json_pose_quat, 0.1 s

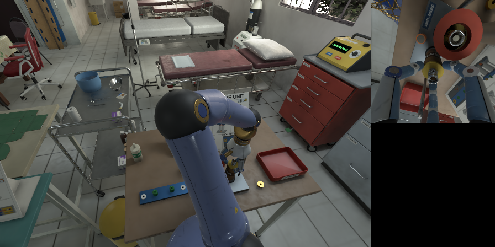R 375 -158 138, -1 1 -100, 99 -10 -1, 44, tips 0 -30 147, 26 15 147, -26 15 147. Base. Camera 21 132 760, 71 -16 -69, -23 -97 0
{"arm": {"position": [0.375, -0.158, 0.138], "rotation": [0.004, -0.743, -0.670, 0.000], "gripper": 0.044, "thumb": [0.000, -0.030, 0.147], "index": [0.026, 0.015, 0.147], "middle": [-0.026, 0.015, 0.147]}, "base": [0.000, 0.000, 0.000]}

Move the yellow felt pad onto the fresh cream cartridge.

{"arm": {"gripper": 0.026, "thumb": [0.000, -0.024, 0.145], "index": [0.017, 0.010, 0.144], "middle": [-0.018, 0.011, 0.144]}}
